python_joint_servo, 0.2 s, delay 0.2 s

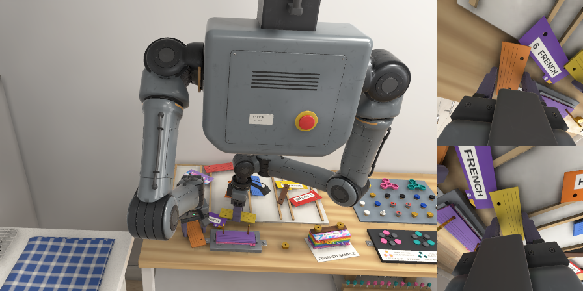R joints 1 5 -48 88 -46 -82 16, 252 35 790, -1 2 -100, 98 -21 -2, 50. L joints -45 3 -13 115 13 -61 17, 171 188 780, 14 -3 -99, 30 -95 7, 55. Torso joints 558. Base. Camera -809 143 1692, 86 -2 -51, 0 -100 5
right.servo_j([0.023, 0.083, -0.832, 1.533, -0.810, -1.440, 0.278])
right.gripper.move(0.050)
left.servo_j([-0.788, 0.060, -0.224, 2.003, 0.234, -1.062, 0.291])
left.gripper.move(0.055)
torso.move(0.558)
base.move(0.000, 0.000, 0.000)

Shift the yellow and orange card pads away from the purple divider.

right.servo_j([0.015, 0.078, -0.820, 1.544, -0.818, -1.453, 0.275])
right.gripper.move(0.043)
left.servo_j([-0.793, 0.064, -0.228, 2.015, 0.241, -1.070, 0.289])
left.gripper.move(0.044)
